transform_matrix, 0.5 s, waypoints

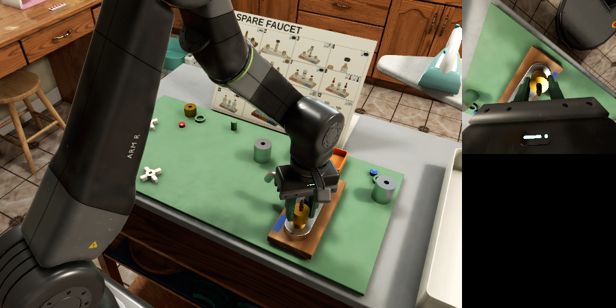R 479 -189 90, 0 0 -100, -69 72 0, 35. Base. Camera -39 -360 715, 63 41 -66, 55 -84 0
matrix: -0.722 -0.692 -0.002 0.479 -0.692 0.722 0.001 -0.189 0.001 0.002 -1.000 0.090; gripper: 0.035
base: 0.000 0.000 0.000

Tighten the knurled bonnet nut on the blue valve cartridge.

matrix: -0.726 -0.688 -0.003 0.479 -0.688 0.726 0.002 -0.189 0.001 0.003 -1.000 0.090; gripper: 0.050
